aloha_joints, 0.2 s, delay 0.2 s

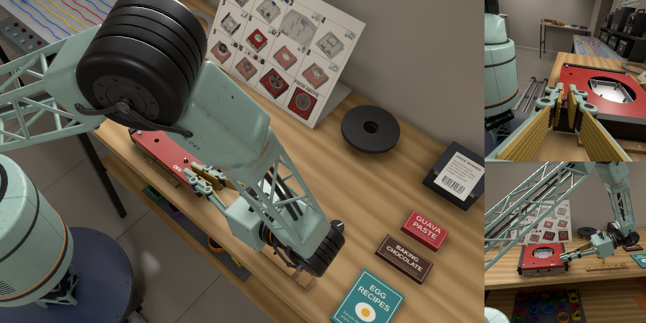R joints 110 54 100 28 96 12, -1 -539 90, 72 63 -30, 66 -75 0, 9. Torso joints 75. Base. Camera -534 -585 947, 54 -6 -84, -12 -99 0
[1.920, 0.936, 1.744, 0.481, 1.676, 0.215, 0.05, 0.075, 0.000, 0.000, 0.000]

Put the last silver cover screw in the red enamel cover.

[1.920, 0.947, 1.744, 0.480, 1.665, 0.211, 0.00, 0.075, 0.000, 0.000, 0.000]
